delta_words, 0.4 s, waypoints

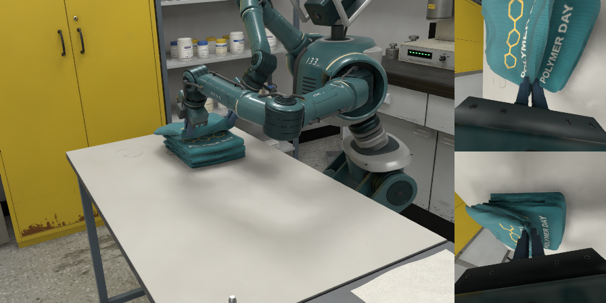R -12 432 1386, -51 85 15, 43 40 -81, 7. L -135 438 1315, -21 85 49, 41 53 -74, 8. Base. Camera 1348, -2 36 93, 100 5 0

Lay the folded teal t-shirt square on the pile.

R right 12 down 16 near 23 tipaway 0 close 1 L right 12 down 15 near 22 tipaway 0 close 1
